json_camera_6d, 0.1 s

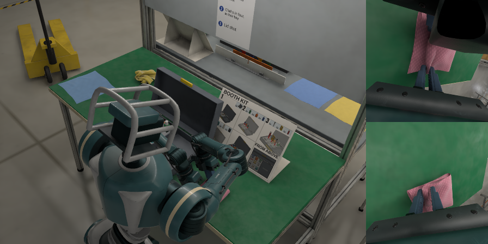R 136 271 1639, 30 91 28, 63 3 -77, 19. L 69 317 1587, 43 81 39, 64 3 -77, 9. Base. Camera 2094, 1 -76 -65
{"right": {"position": [0.136, 0.271, 1.639], "rotation": [0.713, -0.409, 0.569, 0.634, 0.030, -0.773], "gripper": 0.019}, "left": {"position": [0.069, 0.317, 1.587], "rotation": [0.633, -0.584, 0.509, 0.641, 0.027, -0.767], "gripper": 0.009}, "base": [0.000, 0.000, 0.000]}

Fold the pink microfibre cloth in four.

{"right": {"position": [0.139, 0.271, 1.637], "rotation": [0.713, -0.404, 0.573, 0.639, 0.040, -0.768], "gripper": 0.025}, "left": {"position": [0.070, 0.318, 1.584], "rotation": [0.634, -0.584, 0.507, 0.645, 0.038, -0.763], "gripper": 0.019}, "base": [0.000, 0.000, 0.000]}
